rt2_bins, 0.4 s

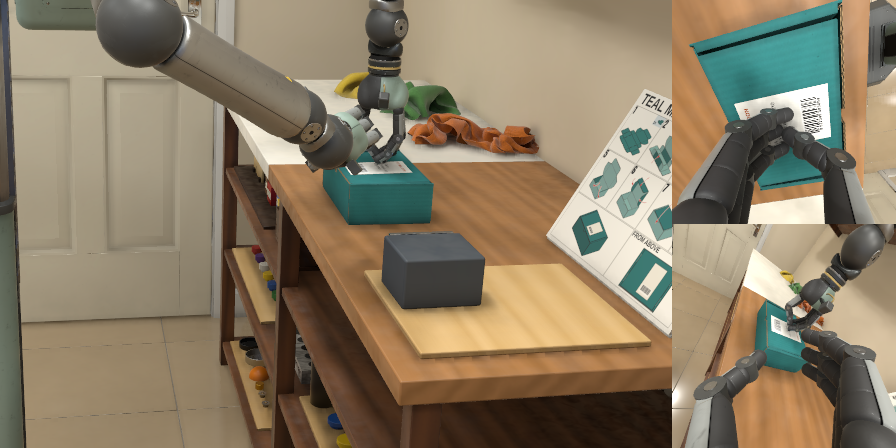R 462 -211 1054, 37 90 -25, 75 -12 65, 39, tips 0 -29 145, 23 28 147, 0 28 146, -23 28 147. L 589 -9 982, 1 -1 -100, -94 35 -1, 0, tips 0 7 141, 23 1 145, 0 -8 148, -23 1 145. Base. Camera -8 -1859 1489, 26 91 -32, 97 -25 5

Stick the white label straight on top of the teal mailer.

0 128 128 128 128 128 128 174 128 128 128 128 128 128 128 128 128 128 128 128 127 128 116 128 128 128 254 128 112 120 128 136 124 128 137 124 128 136 124 128 128 128
